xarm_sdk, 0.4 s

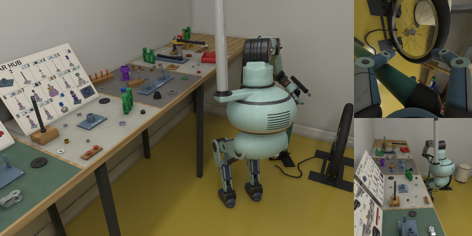R 241 -559 513, -58 -54 -61, -70 -4 71, 86, tips 0 -50 147, 44 26 146, -44 26 146. Base. Camera -1241 717 1428, 84 -21 -50, -26 -96 -4
arm.set_servo_cartesian([241.4, -559.0, 513.3, 130.6, -20.7, -64.2])
arm.set_gripper_position(512)
arm.move_thumb(0.0, -50.4, 146.8)
arm.move_index(44.4, 25.8, 146.2)
arm.move_middle(-43.8, 25.5, 146.5)
base.move(0.0, 0.0, 0.0)

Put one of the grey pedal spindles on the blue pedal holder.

arm.set_servo_cartesian([252.0, -549.3, 512.2, 131.1, -20.9, -64.2])
arm.set_gripper_position(565)
arm.move_thumb(0.0, -55.4, 146.8)
arm.move_index(48.1, 27.6, 146.3)
arm.move_middle(-47.8, 27.5, 146.5)
